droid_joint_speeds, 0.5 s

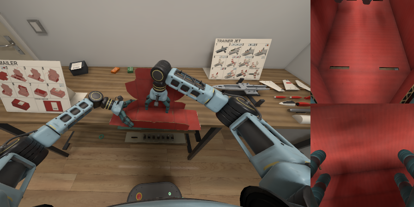R joints 70 18 -65 87 70 -103 -16, 494 -40 903, 1 5 -100, 22 97 5, 94, tips 19 -55 131, 19 55 131, -19 55 131, -19 -55 131. L joints 49 41 -59 77 121 -69 6, 502 89 844, -10 -86 -50, -99 12 0, 112, tips 19 86 119, 19 -81 122, -19 -73 126, -19 76 125. Torso joints 642. Base. Head -4 48. Camera 129 -4 1340, 67 -5 -74, -7 -100 0

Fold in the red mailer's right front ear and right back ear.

[-0.25, 0.73, 0.36, 0.52, 0.43, 0.27, 0.77, 0.15, 0.000, 0.000, 0.000, 0.000, 0.000, 0.000, 0.000, 0.000, 0.000, 0.000, 0.000, 0.000, 0.00, 0.00, 0.00, 0.00, 0.00, 0.00, 0.00, 0.00, 0.000, 0.000, 0.000, 0.000, 0.000, 0.000, 0.000, 0.000, 0.000, 0.000, 0.000, 0.000, 0.002, 0.000, 0.000, 0.000, 0.00, 0.00]
